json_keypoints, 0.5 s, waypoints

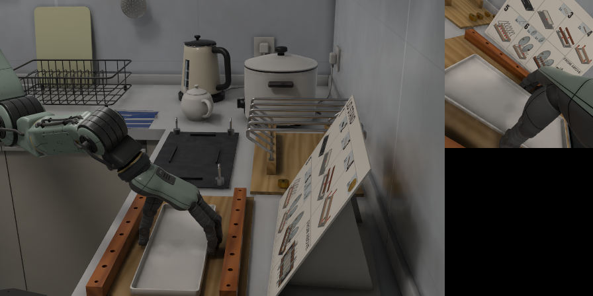R 562 -559 31, 0 1 -100, 97 -25 0, 115, tips 19 -11 148, 27 129 147, 5 129 148, -16 125 145. Base. Camera 467 -1538 583, 18 92 -35, 98 -19 -1
{"arm": {"points": [562.1, -559.6, 150.9, 496.9, -541.9, 30.9, 627.7, -576.0, 30.9], "thumb": [19.3, -10.7, 147.7], "index": [27.3, 128.5, 147.3], "middle": [5.4, 129.0, 148.1], "ring": [-16.3, 124.9, 145.1]}, "base": [0.0, 0.0, 0.000]}

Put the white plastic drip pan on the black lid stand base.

{"arm": {"points": [562.1, -559.6, 151.9, 504.0, -543.8, 32.0, 620.3, -574.1, 31.9], "thumb": [20.0, 13.5, 151.4], "index": [27.3, 113.1, 151.6], "middle": [5.4, 120.6, 149.3], "ring": [-15.6, 120.0, 146.1]}}
